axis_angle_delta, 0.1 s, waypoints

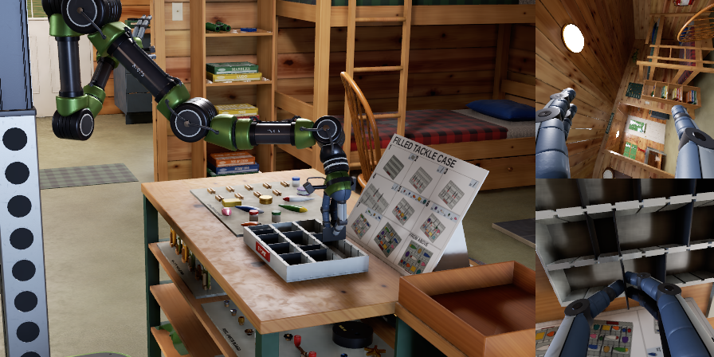R 589 -609 74, 1 10 -100, 3 99 10, 0, tips 0 -7 145, 12 7 147, -12 8 146. L 410 586 433, 64 71 29, 19 22 -96, 126, tips 0 75 145, 12 -74 147, -12 -74 147. Base. Camera -250 -2331 718, 35 90 -26, 93 -36 1

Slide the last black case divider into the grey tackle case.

right position: 0.1 0.0 -0.6; rotation: -0.72 0.15 0.67 0.3; gripper: 0.1; thumb: 0.0 1.9 -1.0; index: 0.0 -1.6 -0.8; middle: 0.0 -1.6 -0.8
left position: 0.0 0.0 0.0; rotation: -0.99 -0.09 0.10 0.1; index: 0.0 0.0 0.0; middle: 0.0 0.0 0.0
base: 0.0 0.0 0.0
